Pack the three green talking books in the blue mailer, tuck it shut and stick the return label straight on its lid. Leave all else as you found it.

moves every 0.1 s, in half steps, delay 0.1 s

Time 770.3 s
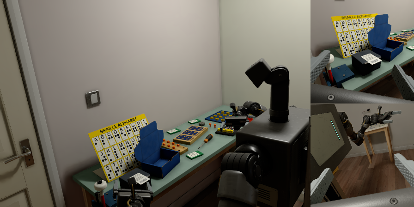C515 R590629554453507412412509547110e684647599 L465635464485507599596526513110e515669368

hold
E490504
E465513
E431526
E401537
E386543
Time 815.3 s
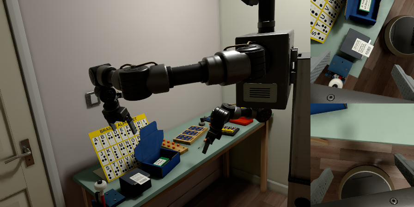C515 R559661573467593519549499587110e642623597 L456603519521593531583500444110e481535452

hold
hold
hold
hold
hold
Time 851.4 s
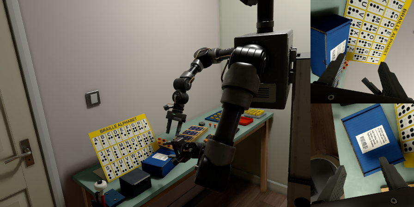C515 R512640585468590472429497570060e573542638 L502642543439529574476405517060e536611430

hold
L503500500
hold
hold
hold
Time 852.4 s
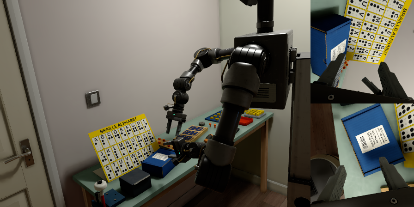C515 R512640585468590472429497570060e573542638 L503642543439529574476405517060e536611431

done
